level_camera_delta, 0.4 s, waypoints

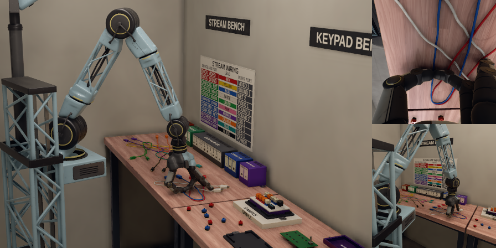R -5 814 2272, 8 100 3, 91 -9 40, 0, tips 0 -12 157, 30 112 168, 0 7 161, -30 112 167. Base. Camera 818, 0 23 97, 100 -1 0

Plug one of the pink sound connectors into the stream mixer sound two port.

R497490499499500502500t500515490i500496502m500473479r500496503 B500500500
